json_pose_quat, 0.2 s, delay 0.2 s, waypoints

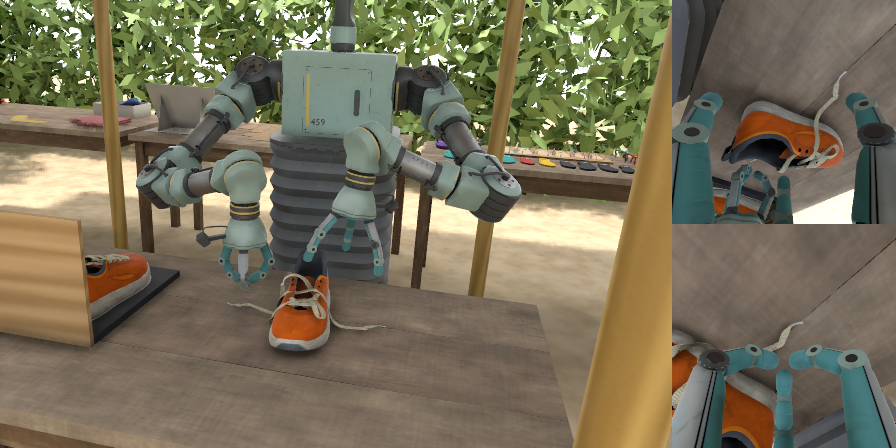R 430 -133 42, -1 0 -100, -98 -20 0, 14, tips 0 -15 133, 13 8 133, -13 8 133. L 396 69 110, 9 -13 -99, 45 89 -8, 142, tips 0 82 146, 71 -41 147, -70 -41 147. Base. Camera 1448 172 535, -94 -11 -32, -13 99 5
{"right": {"position": [0.430, -0.133, 0.042], "rotation": [0.000, 0.773, -0.634, -0.004], "gripper": 0.014, "thumb": [0.000, -0.015, 0.133], "index": [0.013, 0.008, 0.133], "middle": [-0.013, 0.008, 0.133]}, "left": {"position": [0.396, 0.069, 0.110], "rotation": [0.057, 0.230, 0.970, -0.054], "gripper": 0.142, "thumb": [0.000, 0.082, 0.146], "index": [0.071, -0.041, 0.147], "middle": [-0.070, -0.041, 0.147]}, "base": [0.000, 0.000, 0.000]}

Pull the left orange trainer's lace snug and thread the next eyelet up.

{"right": {"position": [0.430, -0.133, 0.004], "index": [0.013, 0.007, 0.133], "middle": [-0.013, 0.007, 0.133]}, "left": {"position": [0.396, 0.068, 0.109], "rotation": [0.055, 0.225, 0.971, -0.054], "thumb": [0.000, 0.083, 0.146], "middle": [-0.071, -0.040, 0.146]}}
